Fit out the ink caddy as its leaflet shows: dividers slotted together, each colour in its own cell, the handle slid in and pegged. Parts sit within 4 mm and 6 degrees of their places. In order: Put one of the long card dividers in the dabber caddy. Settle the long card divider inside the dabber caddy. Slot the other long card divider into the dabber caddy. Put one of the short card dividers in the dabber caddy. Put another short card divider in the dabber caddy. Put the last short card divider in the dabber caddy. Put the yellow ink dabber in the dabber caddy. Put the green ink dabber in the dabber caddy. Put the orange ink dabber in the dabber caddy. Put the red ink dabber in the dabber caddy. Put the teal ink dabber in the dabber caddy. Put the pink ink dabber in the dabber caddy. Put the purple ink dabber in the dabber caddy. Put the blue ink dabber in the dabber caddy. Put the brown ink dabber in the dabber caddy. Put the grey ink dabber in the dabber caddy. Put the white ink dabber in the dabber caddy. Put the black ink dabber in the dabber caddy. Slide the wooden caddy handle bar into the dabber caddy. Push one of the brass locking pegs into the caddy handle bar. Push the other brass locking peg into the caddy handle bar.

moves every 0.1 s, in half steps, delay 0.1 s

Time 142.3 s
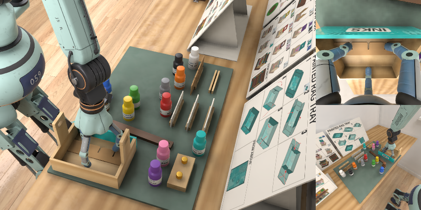C545 R461693399497600490568495427081t500452647i543524647m458524647e434556440

R501488507516502496500t500504500i496498500m504498500
R503492506513502496500t500505498i496498499m504497498
R503496503509500497500t500508498i491495498m508495498
Rt500519495i477486492m523487492
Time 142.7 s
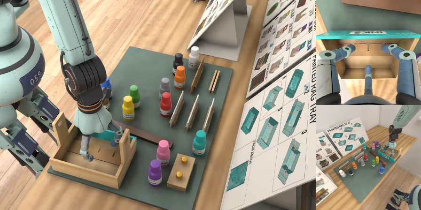C545 R462691401500600500567500426066t500459645i536521645m465520645e432556439

Rt500504500i495497499m505497499
Rt500508497i490494496m510495496
Rt500489500i513507501m487508501
hold
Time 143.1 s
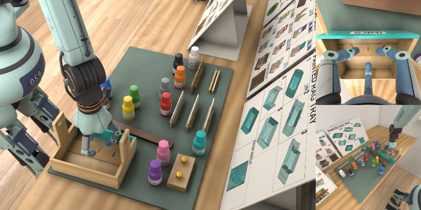C545 R462691401500600500567500426042t500468642i524514642m476514642e432556439

hold
Rt500497500
hold
Ri501501500
R500502500
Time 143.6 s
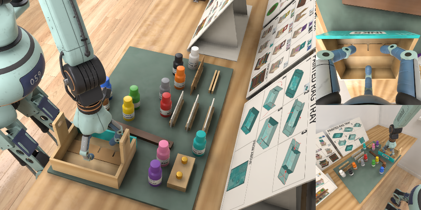C545 R462691401500600500567500426065t500460643i535520643m465520643e432556439

R501510504
R503520509
R503524509
R501522504
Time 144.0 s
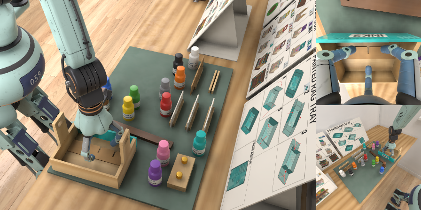C545 R462694402500600500567500426065t500460643i535520643m465520643e434558438

R500512503
hold
R500500500
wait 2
R500502500
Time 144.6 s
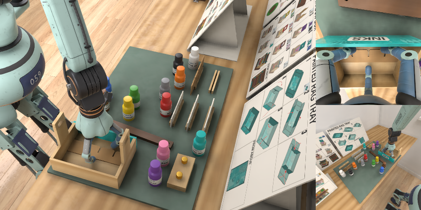C545 R462696402500600500567500426065t500460643i535520643m465520643e435559437

R500504500
R500504500
R501504499
R500506500
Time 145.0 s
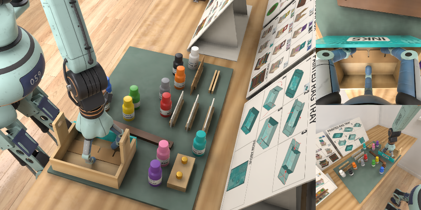C545 R462697402500600500567500426065t500460643i535520643m465520643e435559437

R500506500
R500506500
R500506500
R500500500
hold
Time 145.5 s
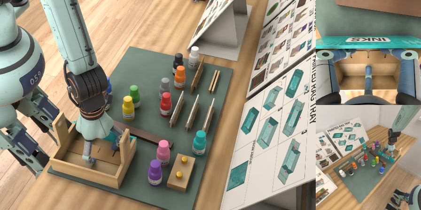C545 R462698402500600500567500426065t500460643i535520643m465521643e435560437

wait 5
R500502500
hold
hold
R500504497t500502499i498499500m502498500
R499506496t500506498i494496499m506496499
Rt500508498i491495498m508495498
Rt500506498
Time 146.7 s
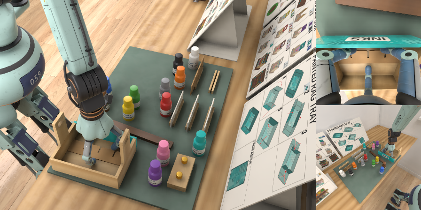C545 R462698402500600500567500426059t500463641i533518642m467519642e435560436

hold
Rt500500499i498500499m501499499
hold
R500504500m502499499
R500506500t500500499i498500499m502499499
Ri498500499
Rt500501499i498500499m503499499
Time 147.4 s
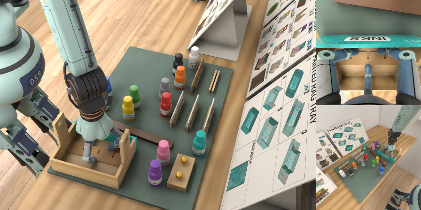C545 R462698402500600500567500426051t500466639i529516640m470516640e435561436

Ri498499499m503499499
Ri497499498m503499498
Rt500502498
R500504500
R500506500t500502499
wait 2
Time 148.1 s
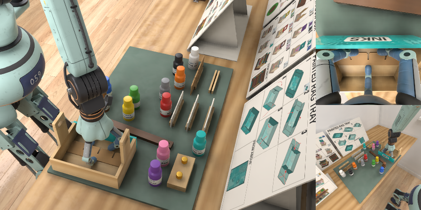C545 R462699402500600500567500426051t500466637i529515638m471517638e436561436

R499506499
R499508499
hold
hold
R500508500
R500510500
hold
hold
R499514499
R500518497
R500518497
R499518499
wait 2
R499522499
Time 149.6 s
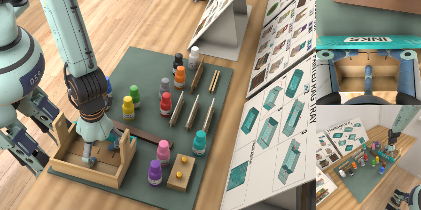C545 R462699402500600500567500426051t500466637i529515637m470517637e436561435

R500526497
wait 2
R499522496
R499518496
R499514496
